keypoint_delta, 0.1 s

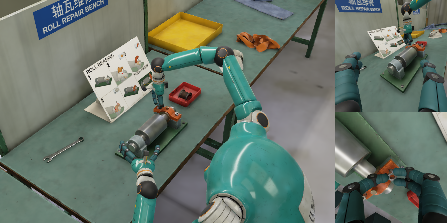R -28 1150 1412, 0 100 1, -28 -1 96, 8, tips 0 -13 129, 12 12 131, -12 12 130. L -95 1063 1034, -18 7 98, 96 23 16, 126, tips 0 75 145, 12 -74 147, -12 -74 147. Base. Camera 1258, 1 65 76, 100 -2 0

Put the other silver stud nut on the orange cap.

R500510499498501509503501493t500504498i500496499m500496498 L500500500 B500500500
